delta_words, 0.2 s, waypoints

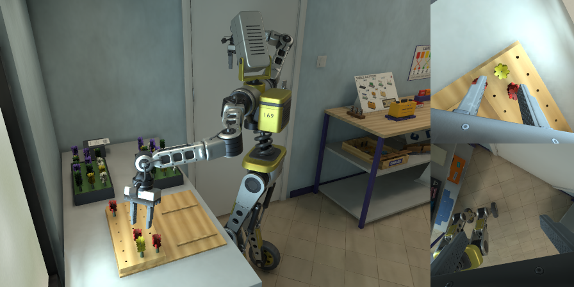R 115 364 1923, 0 100 0, 45 0 89, 110. L -245 680 866, -9 97 -24, -93 0 37, 48. Base. Camera 839, 0 41 91, 100 0 0

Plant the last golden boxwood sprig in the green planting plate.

R right 0 L right 1 near 3 ccw 1 B500500500
